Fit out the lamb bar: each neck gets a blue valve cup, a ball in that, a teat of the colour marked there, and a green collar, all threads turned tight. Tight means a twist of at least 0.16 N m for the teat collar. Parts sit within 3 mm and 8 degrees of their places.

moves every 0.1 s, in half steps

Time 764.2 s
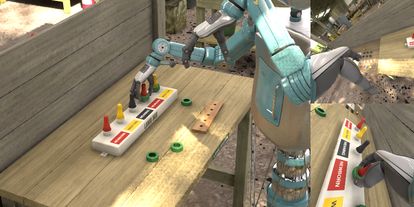C529 R483754726501600501417501444039t514520624i524574625m507574625e571721747 L533639562500600500597500525096t515512623i521394624m504394625e591641528

R498500499499612502500e524550434
R498500499500614500500
R497500501500614500500
R497500501502614501500
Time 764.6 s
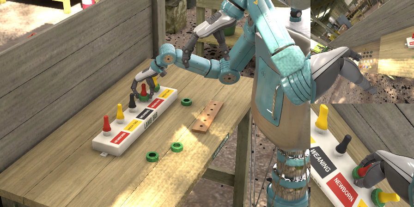C529 R482754726500600499406501534039t514519624i524573625m507574625e573730730 L533639562500600500597500525096t515512623i521394624m504394625e591641528

R499500502502614501500
R499500502503614499500t504523495m499490498
R499500502501614498500
R502500501501606498500t508523495
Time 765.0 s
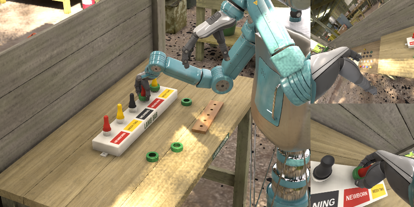C529 R482754726500600499453501588039t510520624i525573625m507575625e561729710 L533639562500600500597500525096t515512623i521394624m504394625e591641528

R502500501503568499500t511523495m499489497
R498498499
Rt516522495i497490498
hold
Rt513516497i498492499m500493498
